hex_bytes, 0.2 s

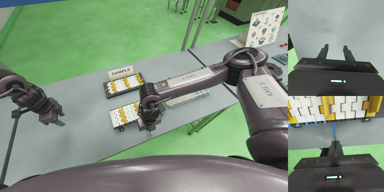R 24 608 205, 0 100 -1, 93 0 38, 3. L -422 552 232, 0 100 0, -40 0 92, 50. Base. Camera 664, 0 83 56, 100 0 0

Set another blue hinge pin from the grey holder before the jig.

840803800800800800FFF8008008008008008008C2800800800
